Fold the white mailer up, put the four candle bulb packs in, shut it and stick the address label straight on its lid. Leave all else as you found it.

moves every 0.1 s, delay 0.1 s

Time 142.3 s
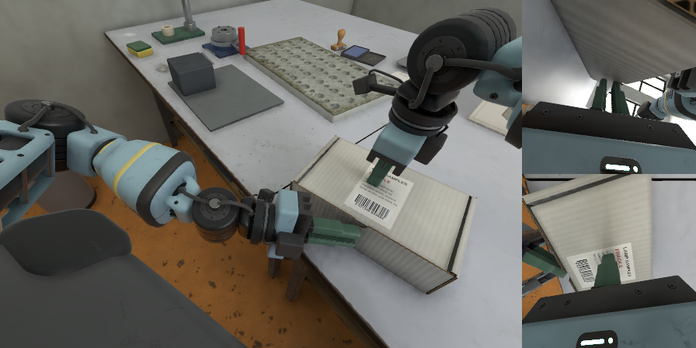C548 R548583318497600505564498576000e588520250 L536589296599512490514402516010e412565330 E533548

R487505485
R487505485
R487505485
R488504485
R492499488
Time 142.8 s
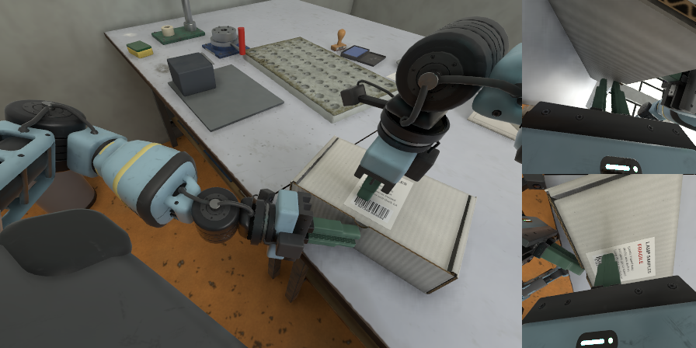C548 R542583311497600505565498576000e589518248 L536589296599512490514402516010e412565330 E533548

R501494494
R518492508
R533494520
R542497528
R545499529
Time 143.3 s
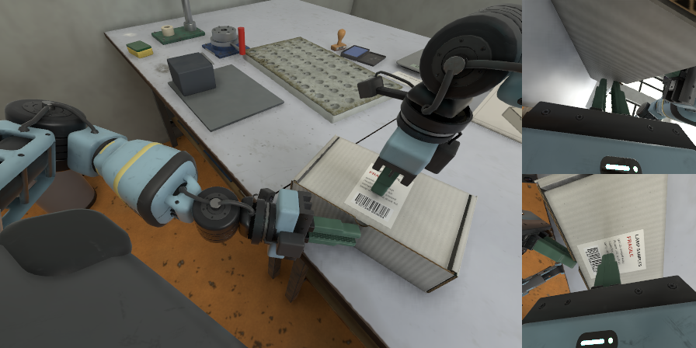C548 R550581315496600504564500576000e591518247 L536589297599512491514402516010e412565330 E533548

R534503521
R519507512
R505507501
R495506493e503497497
R490504488e504493494
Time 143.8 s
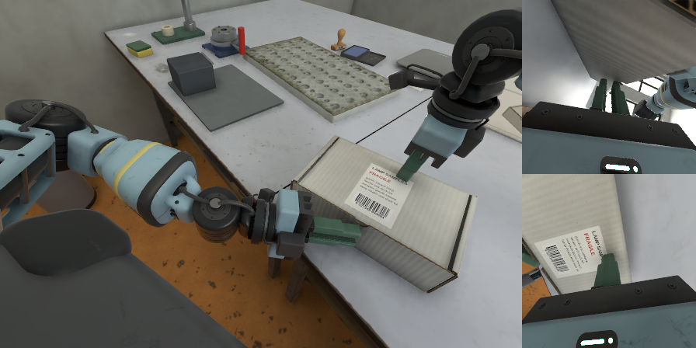C548 R562583322496600504565500576000e591523248 L536589296599512490514402516010e412565330 E533548

R487505485e505495494
R487505484
R486505484
R486505484
R487505485 L501501501500500500500
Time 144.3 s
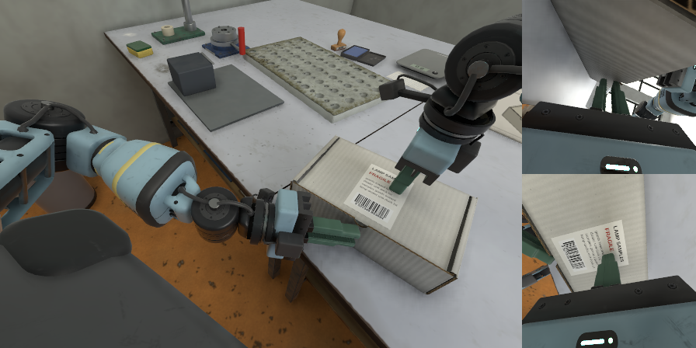C548 R556583315497600505564498576000e594519245 L536589296599512490514402516010e412565330 E533548

R486505485
R486505484
R487505485 L502500501
R487505485
R486505484
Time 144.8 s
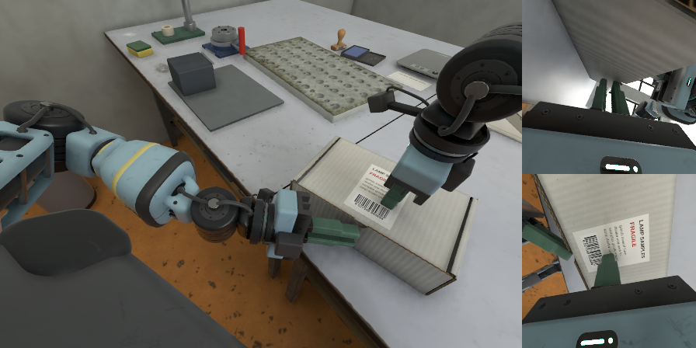C548 R550583307497600505564498576000e596517243 L536588296599512490513402516010e411565330 E533548

R488505486
R492505491
hold
hold
hold
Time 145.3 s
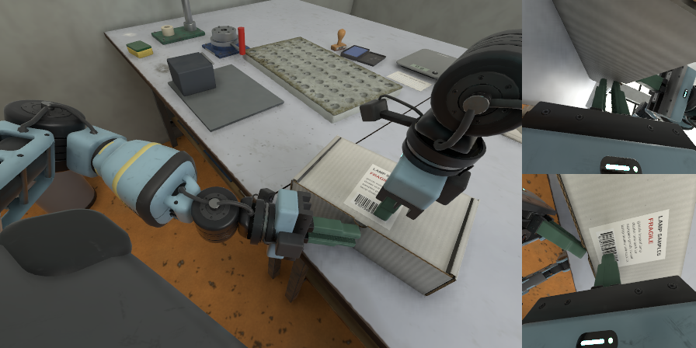C548 R546583303497600504565499576000e596516242 L536588296599512490513402516010e412565330 E533548

R499493498499500501540 L492492501500500500530
R500482497 L482481502
R507473495501500501500 L475469507
R514473490502500502500e513486479 L472462514
R525475484503500504500 L472458520
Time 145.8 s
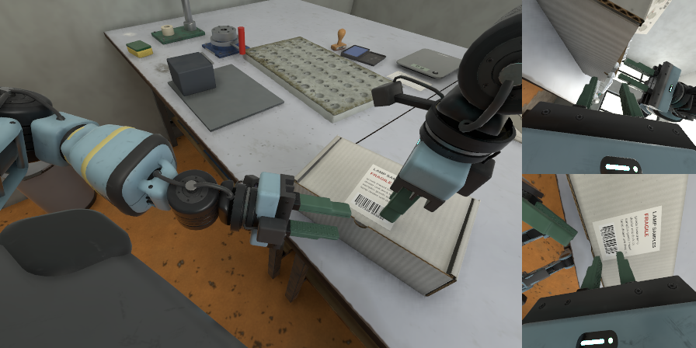C548 R548575301495600504564500577035e597514239 L528579299599512490513402516040e404559328 E533548

R531478478504500505500 L474458521
R531482478503500505500 L478464518
R527484481503500504500 L482470516
R525484483503500504500 L483473516
R528482480503500504500 L485475514
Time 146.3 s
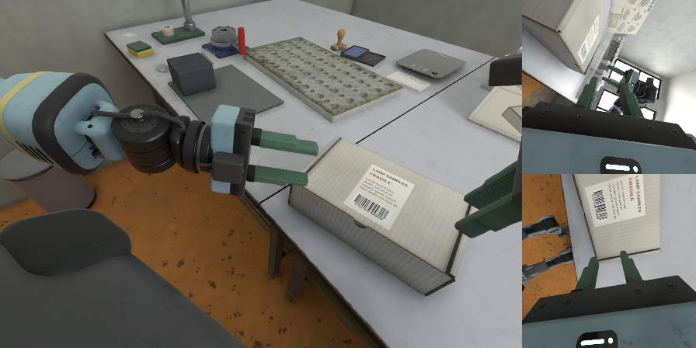C548 R563565290487599511564500576040e610512221 L515559309599512490514402516040e386543319 E533548

R532481478504500505500e520514463 L488479511
R528484480503500504500 L493488506
R519490487502500503500
R509495494 L500500501
hold
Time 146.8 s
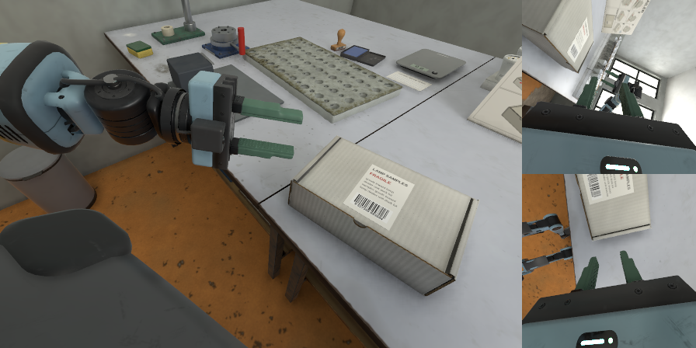C548 R576557281480596517565500576040e619517203 L511552313599512490514402516040e380537314 E533548

R500500500
hold
hold
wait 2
L501501500
hold
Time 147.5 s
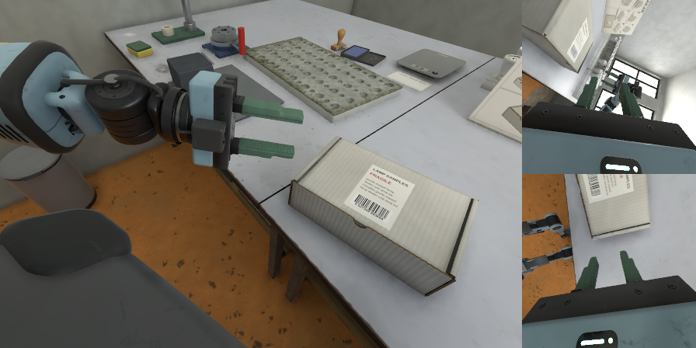C548 R577556281480597517564500576040e619517203 L511552313599512490514402516040e380537314 E533548

hold
hold
hold
hold
hold
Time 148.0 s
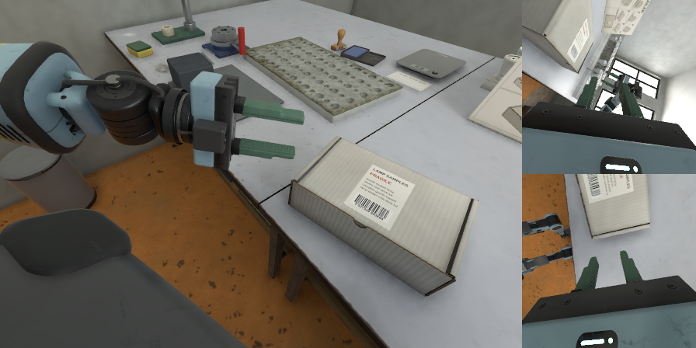C548 R577556281480597517564500576040e619517203 L511552313599512490514402516040e380537314 E533548

hold
hold
hold
hold
hold
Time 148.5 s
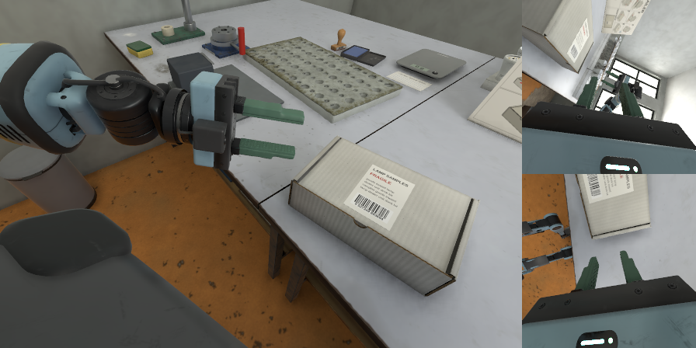C548 R577556281480597517564500576040e619517203 L511552313599512490514402516040e380537314 E533548

done
